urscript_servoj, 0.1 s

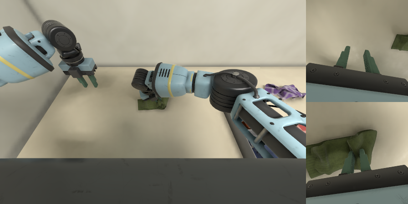R joints 101 -1 -102 66 65 -91 59, 556 -28 841, 22 -36 -91, 17 -90 40, 15. L joints 102 48 -74 94 83 -99 45, 531 287 984, 1 0 -100, 1 -100 0, 36. Torso joints 445. Base. Head 0 54. Camera 165 0 1349, 59 0 -81, 0 -100 0
servoj([1.7631, -0.0150, -1.7767, 1.1548, 1.1333, -1.5877, 1.0234]) # right
rq_move(220) # right
servoj([1.7764, 0.8352, -1.2851, 1.6449, 1.4525, -1.7287, 0.7908]) # left
rq_move(171) # left
set_torso([0.445])
set_base([0.000, 0.000, 0.0000])
set_head([0.0005, 0.9404])

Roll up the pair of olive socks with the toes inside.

servoj([1.7641, -0.0243, -1.7732, 1.1453, 1.1353, -1.5938, 1.0251]) # right
rq_move(196) # right
